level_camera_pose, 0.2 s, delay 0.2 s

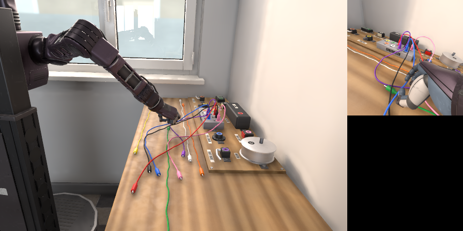R -7 372 891, 0 90 43, 100 -1 3, 11, tips 15 22 91, 15 56 92, 5 37 63, -8 34 56, -18 33 50. Base. Camera 420, 1 36 93, 100 -3 0
R498593473500590543600499503011t500500500i500500500m500500500r500500500l500500500 B500500500

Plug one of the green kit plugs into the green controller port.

R498596472499590544600500502012i500501500m500500501r500500499l501500499
